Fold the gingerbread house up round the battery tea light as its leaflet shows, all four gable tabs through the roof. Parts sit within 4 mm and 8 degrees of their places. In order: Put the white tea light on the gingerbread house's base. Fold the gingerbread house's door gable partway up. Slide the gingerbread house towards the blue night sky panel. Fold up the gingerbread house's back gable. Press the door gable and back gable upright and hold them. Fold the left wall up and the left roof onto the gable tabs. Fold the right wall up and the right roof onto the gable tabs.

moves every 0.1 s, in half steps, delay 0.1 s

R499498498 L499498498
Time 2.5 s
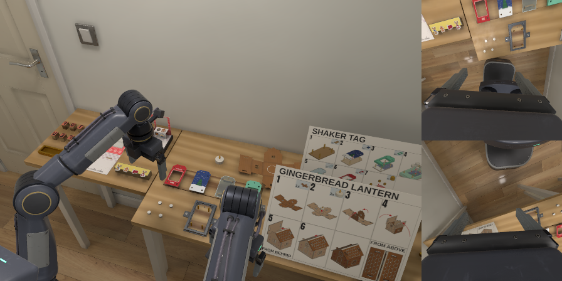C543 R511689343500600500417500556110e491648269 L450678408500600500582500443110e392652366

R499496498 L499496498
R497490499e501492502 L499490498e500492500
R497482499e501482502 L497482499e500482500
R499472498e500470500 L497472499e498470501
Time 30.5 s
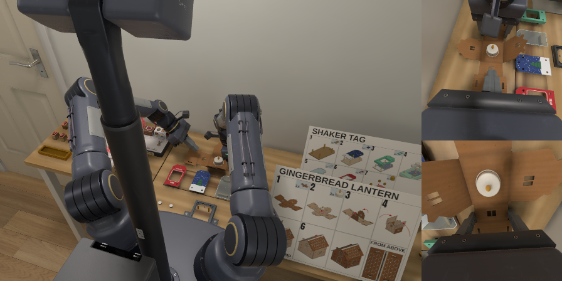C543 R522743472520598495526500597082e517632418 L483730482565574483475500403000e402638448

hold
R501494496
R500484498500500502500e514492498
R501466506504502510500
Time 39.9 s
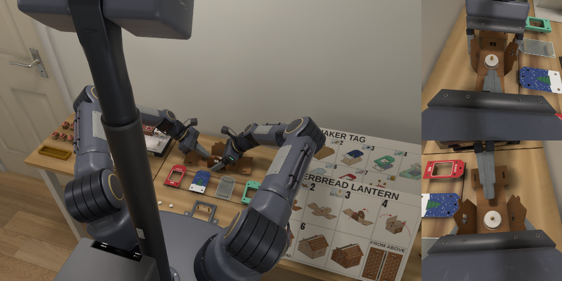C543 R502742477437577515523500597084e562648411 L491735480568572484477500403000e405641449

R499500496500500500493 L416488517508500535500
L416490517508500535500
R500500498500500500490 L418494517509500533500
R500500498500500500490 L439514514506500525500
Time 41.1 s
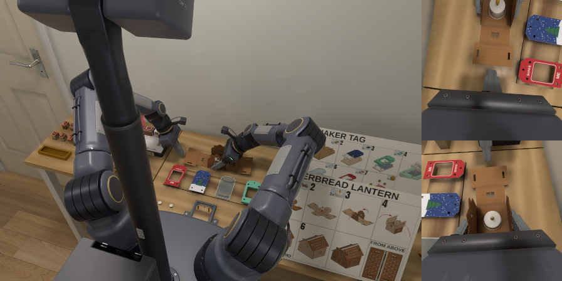C543 R502742477437576515523500597076e562648411 L467739485540591491477500403000e409630447

R500498498500500500514
hold
hold
hold
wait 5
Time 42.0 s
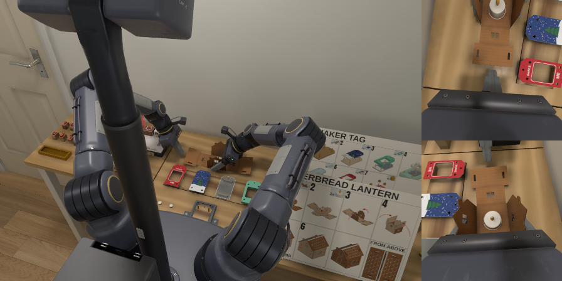C543 R502742477437576515523500597090e562648411 L467739485540591491477500403000e409630447

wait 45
R500498498500500500490 L500500498
R500498498500500500490 L500502498
R500498498500500500490 L500502498
hold
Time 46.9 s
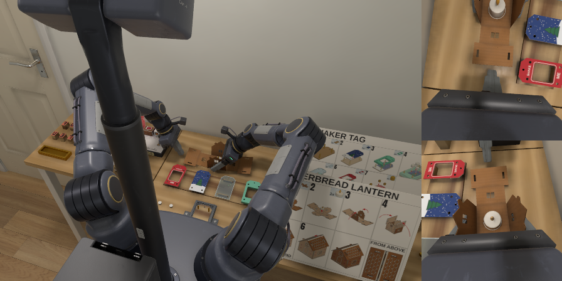C543 R502742477437577515523500597090e562648411 L467739485540591491477500403000e409630447

R502498498500500500490
R502500498500500500497
hold
hold
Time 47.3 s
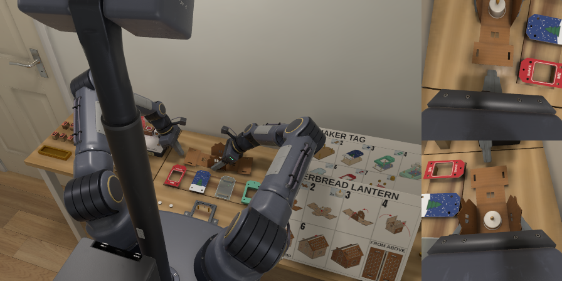C543 R502742477437577515523500597078e562648411 L467739485540591491477500403000e409630447

R500498498
L500500498
hold
hold
hold
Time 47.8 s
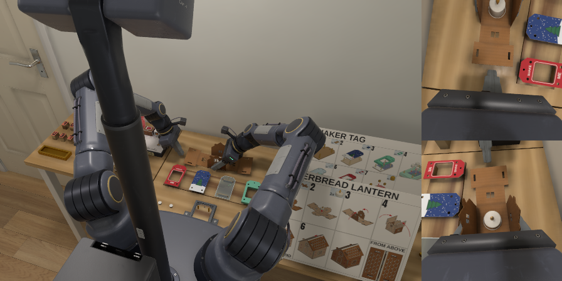C543 R502742477437577515523500597078e562648411 L467740485540591491477500403000e409630447

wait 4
R502498498
hold
hold
hold
L503506495
L507514495500500502500
L515514494
L519504495500500498500
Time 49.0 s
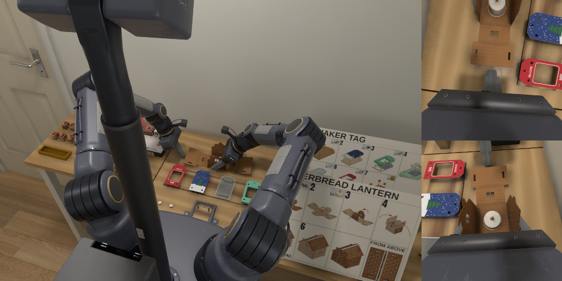C543 R502742477437577515523500597078e562648411 L468742485539592491477500403000e410632448

R500498498 L517490493496502486500
L511476494494500477500
L512464496496500476500
L517456495498500484500
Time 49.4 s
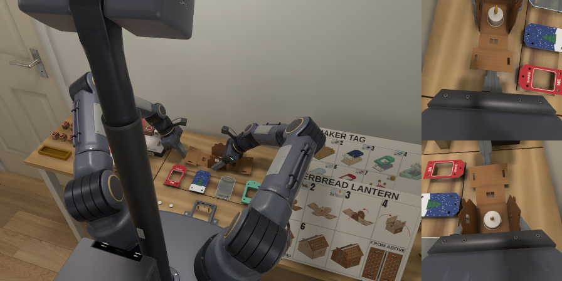C543 R502742477437577515523500597078e562648411 L471738484550586488477500403000e404634447

L527452492
L533452491
L539454490
L541460488
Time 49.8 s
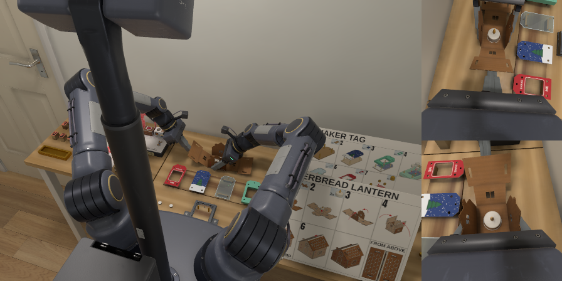C543 R502742477437577515523500597078e562648411 L478729483552584488477500403000e406629446

L543466487
L546470487
L546478487
L548484486
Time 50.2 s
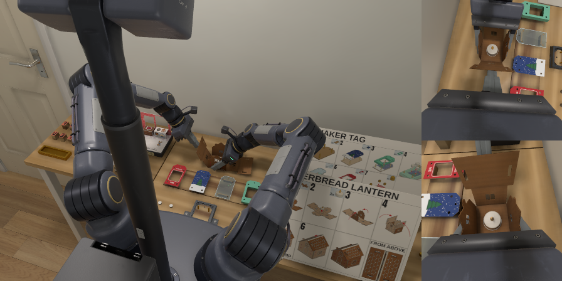C543 R502742477437577515523500597078e562648411 L487723480552584488477500403000e411624445

L543490489
L539496490
L533504491
L529510491
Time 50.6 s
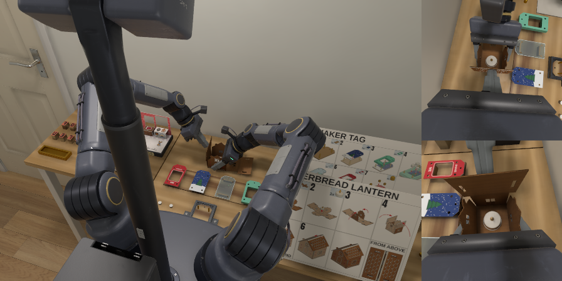C543 R502742477437577515523500597078e562648411 L495722478552584487477500403000e417624446

L519516493
L513518494
L508516497
L506514497
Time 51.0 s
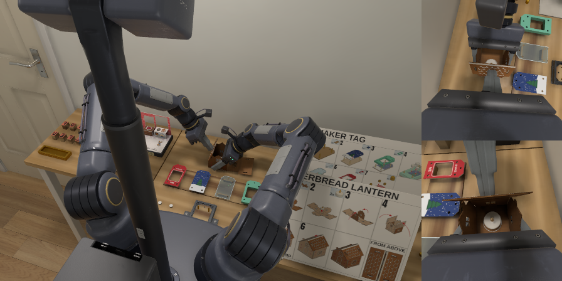C543 R502742477437577515523500597078e562648411 L499726478552584487477500403000e419627447

L502514498
L500512498
L500508498
L502500498
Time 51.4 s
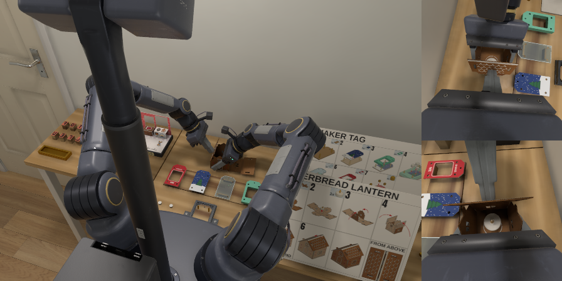C543 R502742477437576515523500597078e562648411 L499728478552584487477500403000e420629448

L496486499
L490472500500500498500
L486474500499500494500
L488482500498500490500
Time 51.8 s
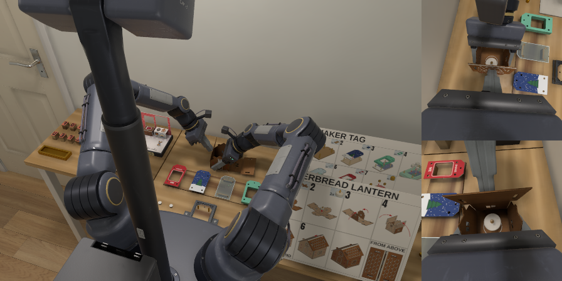C543 R502742477437576515523500597078e562648411 L497724478554583487477500403000e417627447

L492492499499500492500
hold
hold
hold
L477500506500500502500
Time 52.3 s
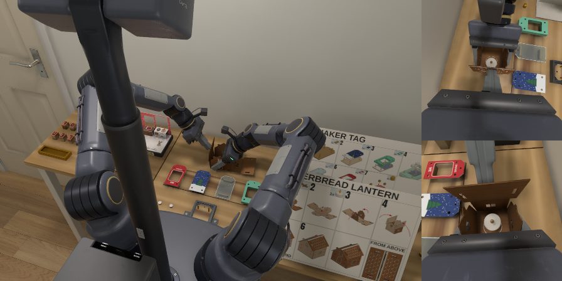C543 R502742477437576515523500597078e562648411 L496724478557581487477500403000e414628447

L453504511501502504500
L436514516501500506500
L433520515501500506500
L431520515501500508500
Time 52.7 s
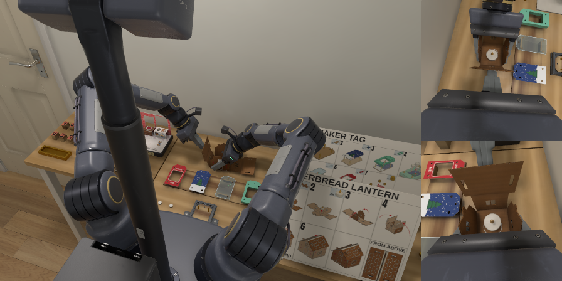C543 R502742477437577515523500597078e562648411 L487726481554583487477500403000e409628446

L435512514501500508500
L455480509504500510500
L482448503504500512500
L525442492504500512500
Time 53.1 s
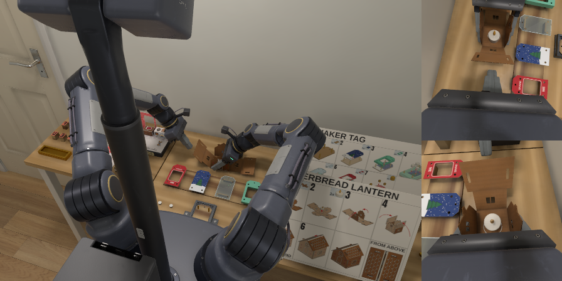C543 R502742477437577515523500597078e562648411 L475725484549586488477500403000e406623444

L558460483502500512500
L574498480502500510500
L572530483501500508500
L560552484
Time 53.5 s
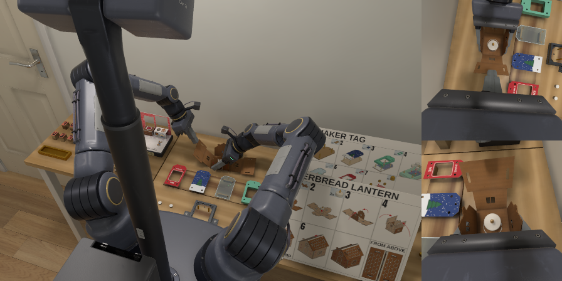C543 R502742477437577515523500597078e562648411 L487720481542590490477500403000e419620444

L548556486
L535556488
L529550491
L521540493
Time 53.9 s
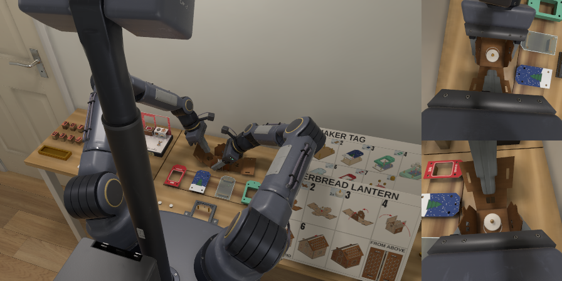C543 R502742477437577515523500597078e562648411 L496731479541590489477499403000e425626447

L511524494
L504510497
hold
L500498498
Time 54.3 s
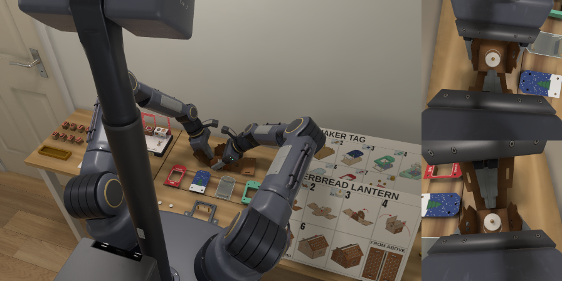C543 R502742477437577515523500597078e562648411 L499737478542590490477499403000e428630449

hold
L500500498
L502506498502502502500
L504514497
L505516495
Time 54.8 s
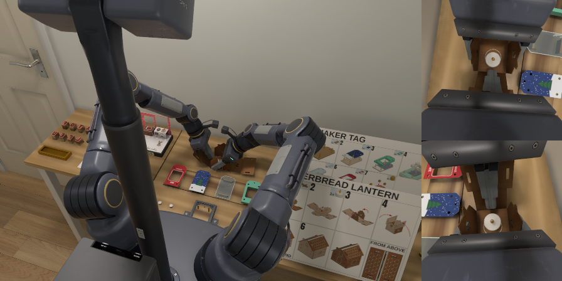C543 R502742477437577515523500597078e562648411 L499738478541591490476500403000e429631449

L504514497
L506510497
L508506497
L507502495
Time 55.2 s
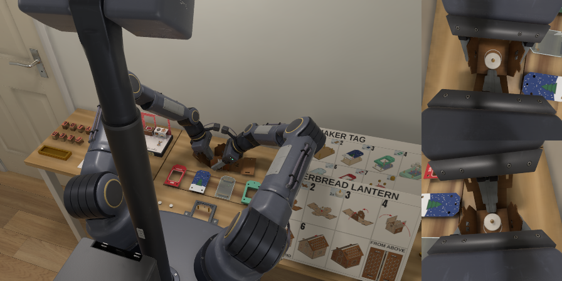C543 R502742477437577515523500597078e562648411 L500741478541591490476500403000e431633449

L508500497
L506500497
L506500497
hold
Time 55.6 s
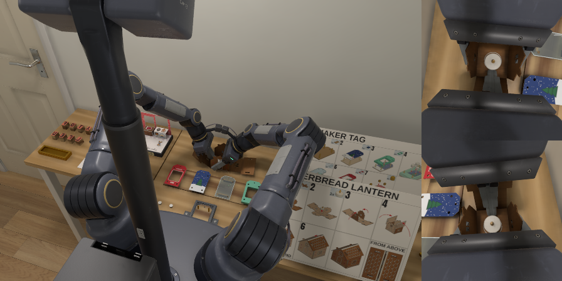C543 R502742477437577515523500597078e562648411 L502741477541591490476500403000e432634449

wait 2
R500498498502500500507 L502498498
L504498497
R500498498500500500500 L506498497
L504500497
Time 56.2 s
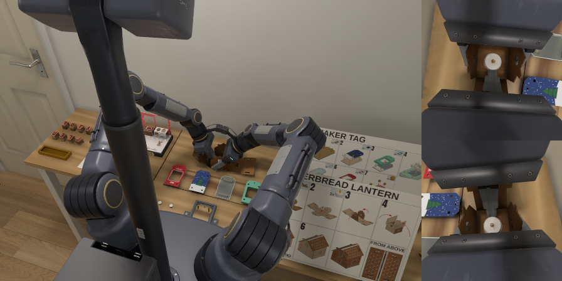C543 R502742477437576515523500597078e562648411 L502741477541591490476500403000e432634449

hold
hold
R500498498500500500497 L500500498
L500502498
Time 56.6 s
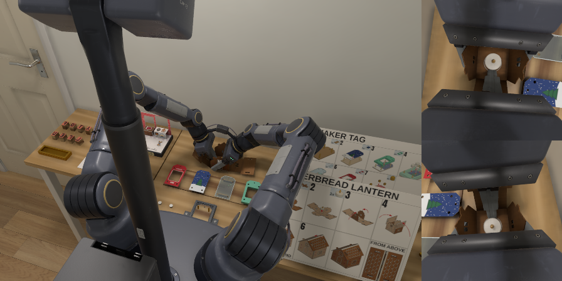C543 R502742477437576515523500597085e562648411 L503742477541591490476500403000e433634449

R500498498500500500496 L498504498
R500498498500500500509 L498504498
R504498497
R508498497
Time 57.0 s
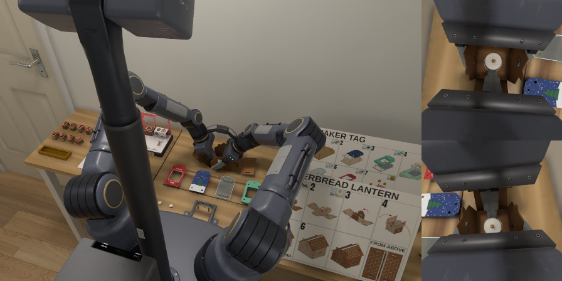C543 R502742477437576515523500597081e562648411 L503742477541591490476500403000e433634450

R512496496
R512496496
R512496496
R508496497
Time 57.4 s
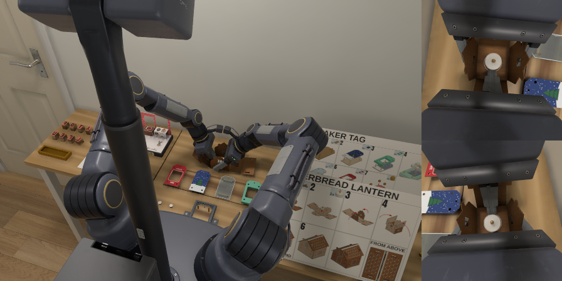C543 R504741476437576515523500597084e563648410 L503742477541591490476500403000e432634450

hold
R502498498
hold
hold
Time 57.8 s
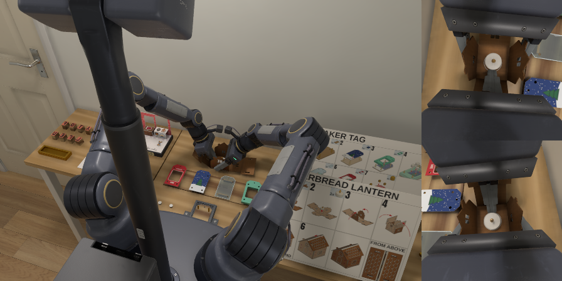C543 R505741476437576515523500597084e564647410 L503742477541591490476500403000e432634450

R500498500500500500491
hold
R500498498500500500493
hold
hold
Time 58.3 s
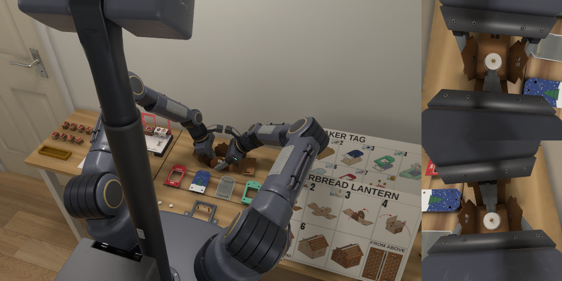C543 R505741476437576515523500597077e564647410 L503742477541591490476500403000e432634450

hold
hold
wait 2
R500498498502500500504
hold
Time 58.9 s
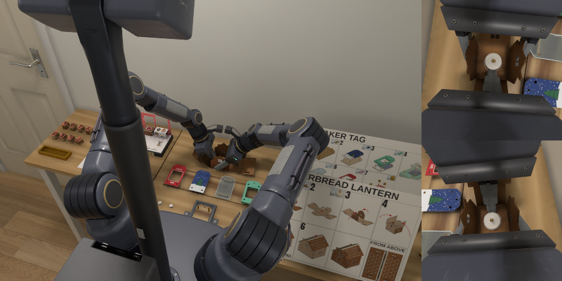C543 R505741476437576515523500597077e564647410 L503742477541591490476500403000e432634450

hold
hold
hold
hold
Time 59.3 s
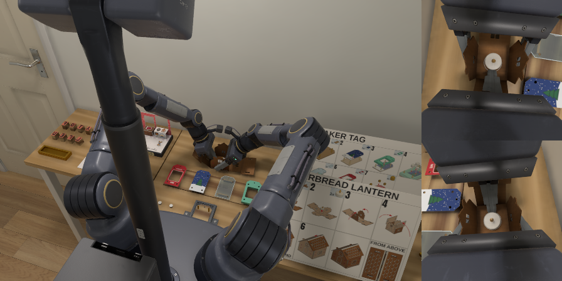C543 R505741476437576515523500597082e564647410 L503742477541591490476500403000e432634450

hold
hold
R500498498500500500494
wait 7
L497498496
L496490499
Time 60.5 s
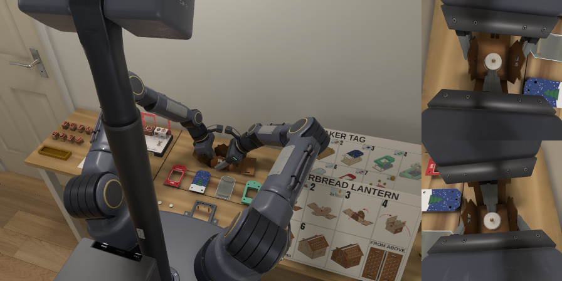C543 R505741476437576515523500597077e564647409 L503742477541591490476500403000e432634449

L486474500
L478458503
L469442507
R498500500 L464434506500498498500
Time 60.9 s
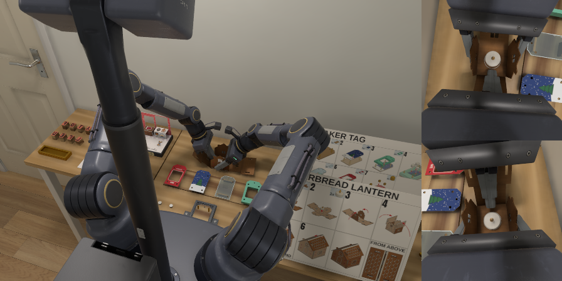C543 R505741476437576515523500597077e564647409 L499736478541591490476500403000e428628448

R496500501 L460428506
R494500499 L457430509499500496500
R494500499 L445442513499502494500
R492500499 L433460515499500494500
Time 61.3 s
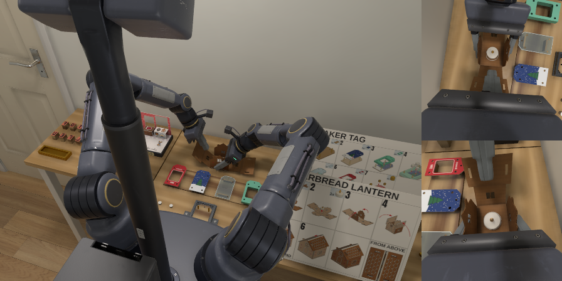C543 R505741477437576515523500597077e564647410 L491722480543590490477501403000e418620444

R492500501 L428478515497500492500
R492500499 L429494513496500490500e444510495
R492500499 L437518514496500488500
R492500499 L455538509498500488500
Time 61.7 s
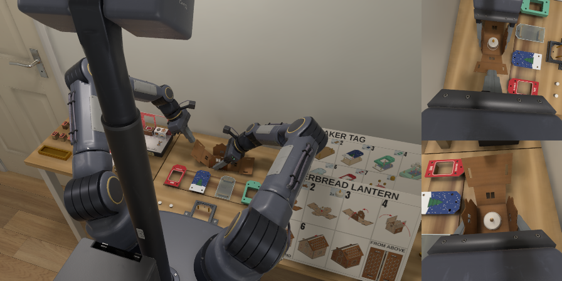C543 R503741477437576515523500597077e563647410 L476718483548587489477500403000e406621442

R494500501 L476548504498500490500
R494500501 L498542498
L510528496
L512516496
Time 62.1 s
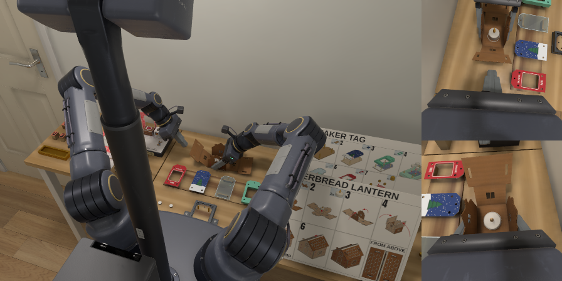C543 R502741477437576515523500597077e562647411 L472728484553584488477500403000e402629445

L508506497
hold
hold
hold
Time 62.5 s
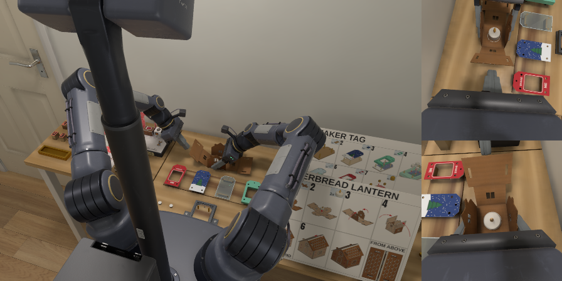C543 R502741477437576515523500597077e562647411 L474729484553584488477501403000e403629445

L515492496498500500500
L531484491
L543476487
L545472487
L548474486
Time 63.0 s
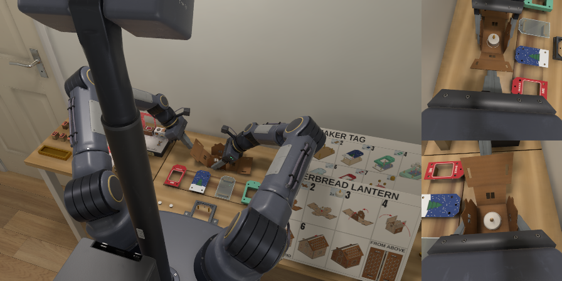C543 R502741477437576515523500597077e562648411 L480726482553584487477500403000e408626445

L551478488
L549484488
L543488487
L539494488
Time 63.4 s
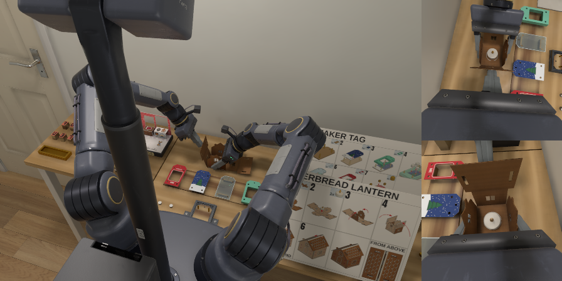C543 R502741477437576515523500597077e562648411 L490722480553584487477500403000e414624446

L533498491
L519500495
hold
hold
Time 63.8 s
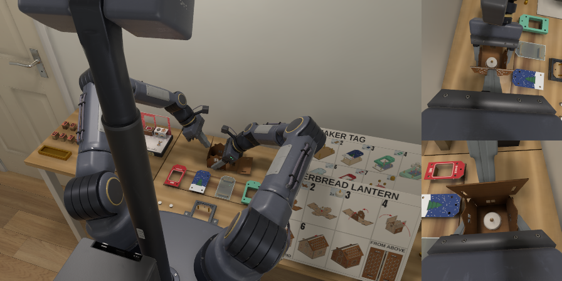C543 R502741477437576515523500597077e562648411 L496722479553584487477500403000e417624446

hold
L509504494
L517512493
L519516493
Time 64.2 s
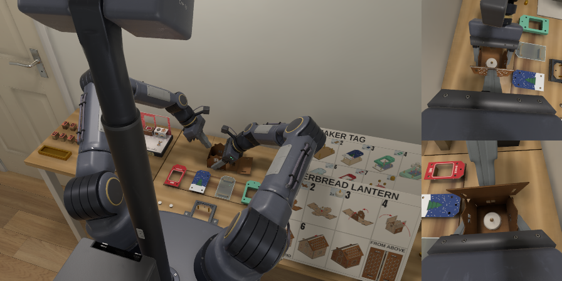C543 R502741477437576515523500597077e562648411 L497723478553584487477500403000e418625446

L514516496
L508516497
L504516497
L502512498
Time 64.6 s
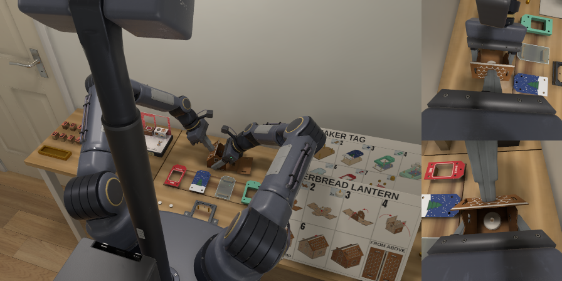C543 R502741477437576515523500597077e562648411 L499727478553584487477500403000e420628448

L500512498
L500508498
hold
L496492499
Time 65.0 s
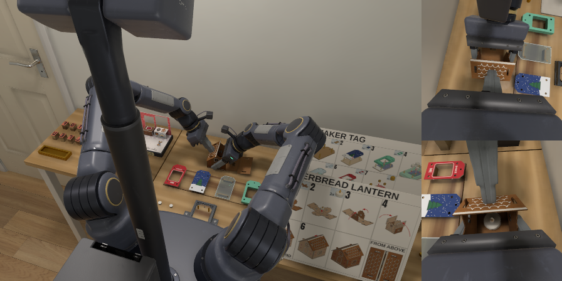C543 R502741477437576515523500597077e562648411 L499727478553584487477500403000e420629448

L490480500500500500500
L488474500499500494500
L488480500498500490500
L492490501499500492500
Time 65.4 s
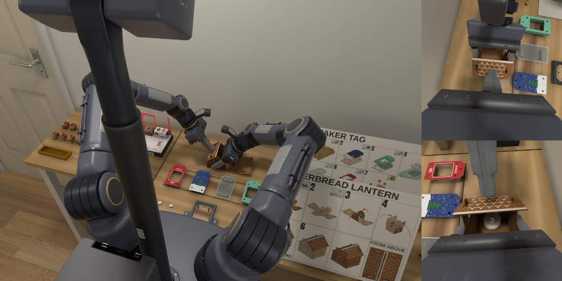C543 R502741477437576515523500597077e562648411 L497724478556582487477500403000e416628447

L498496498
hold
hold
R500498498500500500533 L500500500499500496540
L500500500499500492540
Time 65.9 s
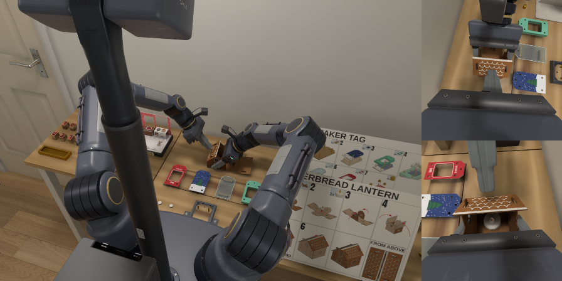C543 R502741477437576515523500597077e562648411 L497724478557581486477500403000e414629447

L500500498496500488540
L500498498496500488540
L500500498498500488540
R504496497500500498500 L500498498498502488540
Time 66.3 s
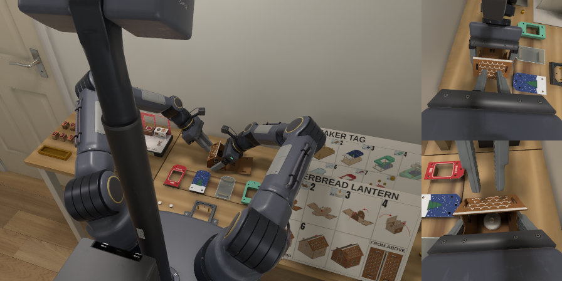C543 R502741477437576515523500597109e562647411 L497724479563576485477499403036e410633448

R523488492499502492500 L500500498498500488540
R544478485499504484500 L500498498498500488540
R560474480504508471500 L500498498498500488538
R561474478508514460500 L500498498496500488500
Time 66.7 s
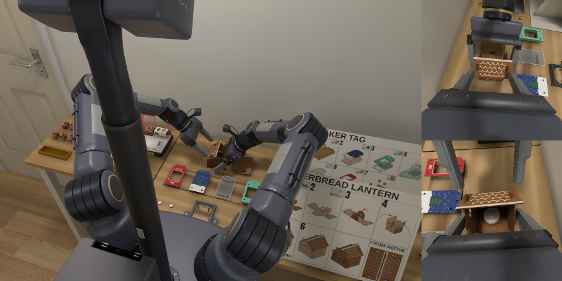C543 R508738475444581516525498597110e562638409 L497724479569570483476500403094e405638448

R561474476513522453500 L500498500496500488500
R557478475517526453500 L500500498498500490500
R551480476519528454500 L503504495499500494500
R547482474522530458500 L509506494
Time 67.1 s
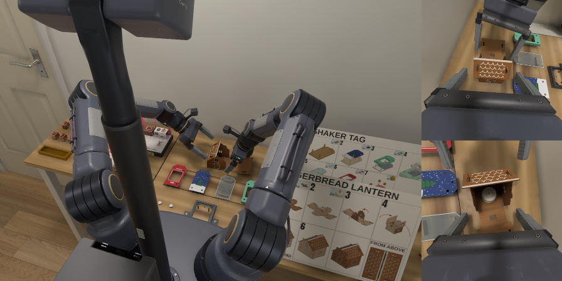C543 R520734471476592531537479591110e546615407 L497724479574564482476500403110e402642449

R543484475524530460500 L512508496
R542484473524532462500 L512508496
R540482473526532461500 L512508496
R542482473526532461500 L512508496
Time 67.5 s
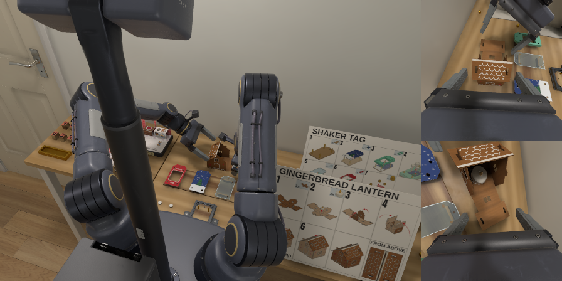C543 R529730466510587548546453575110e510608406 L499726478575564482476499403110e404644449

R539486478526528461500 L511510494
R536494482523524464500 L513510494
R523502490516516473500 L513508494
R514508496510508484500 L512506496
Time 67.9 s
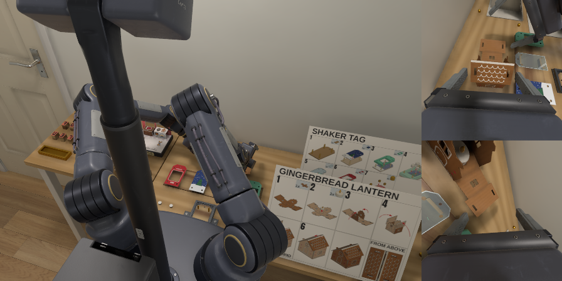C543 R537728462540571558544430557110e478622401 L501728477575564482476500403110e406646450

L508504497
hold
hold
hold
